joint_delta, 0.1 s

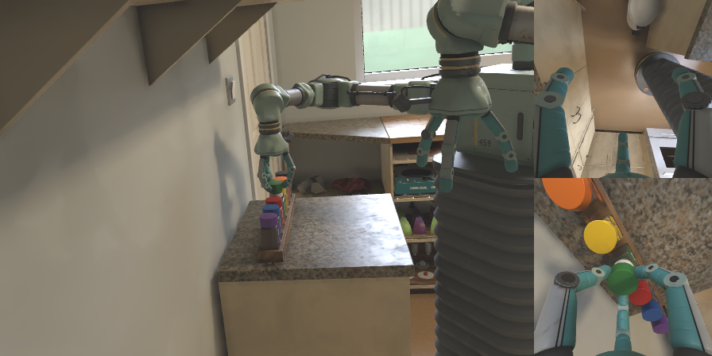R joints 96 67 -91 93 -126 116 82, 475 -450 136, 0 0 -100, 9 100 0, 38, tips 0 -27 146, 22 13 146, -24 14 146. L joints 121 40 -96 93 -111 128 -81, 483 223 317, 0 0 -100, 0 -100 0, 142, tips 0 82 147, 71 -41 147, -71 -41 147. Torso joints 370. Base. Camera 1115 804 568, -42 -86 -28, -88 46 -10

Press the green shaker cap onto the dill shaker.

R495503502505503495502485t500525488i470482481m531481480 B500500500
